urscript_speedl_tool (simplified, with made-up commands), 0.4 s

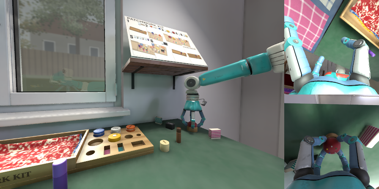R 261 173 488, 1 100 0, -40 1 -92, 39, tips 0 -26 122, 26 0 122, 0 27 122, -26 0 122. L -415 19 55, -1 100 0, -14 0 99, 67, tips 0 40 124, 96 0 109, 0 -40 123, -96 0 109. Base. Head -36 2. Camera 987, 0 4 100, 100 0 0

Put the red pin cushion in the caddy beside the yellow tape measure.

right: speedl(in_tool([-0.007, 0.013, -0.037, 0.00, 0.00, 0.00]), a=5)
right: rq_move(205)
right: set_thumb([0.000, 0.000, 0.000])
right: set_index([0.000, 0.000, 0.000])
right: set_middle([0.000, 0.000, 0.000])
right: set_ring([0.000, 0.000, 0.000])
left: speedl(in_tool([0.000, 0.000, 0.000, 0.00, 0.00, 0.00]), a=5)
left: rq_move(121)
left: set_thumb([0.000, 0.000, 0.000])
left: set_index([0.000, 0.000, 0.000])
left: set_middle([0.000, 0.000, 0.000])
left: set_ring([0.000, 0.000, 0.000])
set_base([0.000, 0.000, 0.000])
set_head([0.00, 0.00])
